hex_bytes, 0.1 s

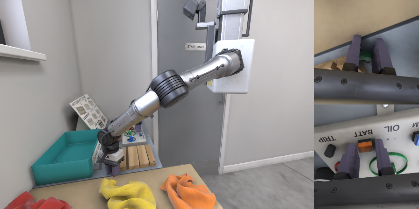R -142 393 956, -2 100 0, 22 1 -97, 29. L -203 430 556, 1 100 -1, -93 1 38, 22. Base. Camera 1292, 0 22 98, 100 1 0

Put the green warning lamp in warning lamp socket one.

800800800800800800B1E800800800800800800FFF800800800
